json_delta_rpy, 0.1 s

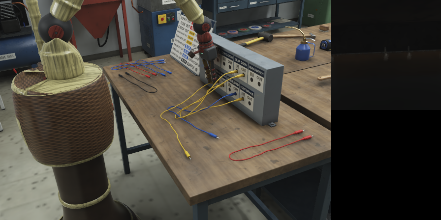R 703 -50 81, 20 -1 -98, -2 -100 0, 11. Base. Camera -33 -1325 716, 31 82 -47, 92 -38 -7

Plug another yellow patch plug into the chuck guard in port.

{"arm": {"grip": 0.20}}
